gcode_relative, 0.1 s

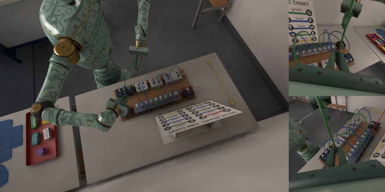R 385 -401 1069, 20 78 -60, 97 -26 -1, 12. L 415 -195 1068, -4 -86 -50, -100 4 1, 12. Base. Camera 579 -620 1801, -12 31 -94, 99 15 -7

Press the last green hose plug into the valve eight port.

T1 G91 G1 X2.3 Y0.7 Z-22.2 A0.0 B0.0 C0.0 S0.3
T2 G91 G1 X2.6 Y1.0 Z-21.7 A0.0 B0.0 C0.0 S0.0
